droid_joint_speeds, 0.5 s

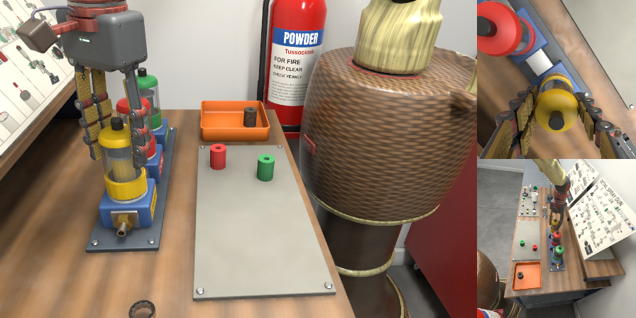R joints -20 23 27 83 0 47 154, 613 217 987, 0 0 -100, -72 69 0, 52. Torso joints 267. Camera 580 672 1242, -25 -81 -53, -96 27 3

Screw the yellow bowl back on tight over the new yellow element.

[0.00, 0.00, 0.00, 0.00, 0.00, 0.00, -0.02, 0.49, 0.000]
